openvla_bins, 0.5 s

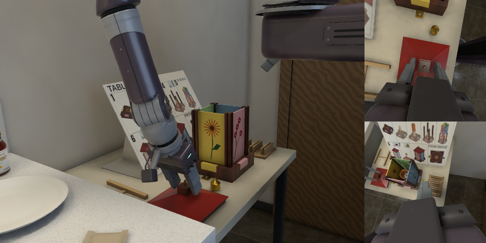R 260 -171 955, -62 70 36, 25 -26 93, 0. L 7 146 717, 30 76 58, 81 12 -58, 50. Base. Camera 387, -3 -97 -26

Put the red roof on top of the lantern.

128 128 128 128 128 128 0 128 128 128 127 128 129 51 128 128 128
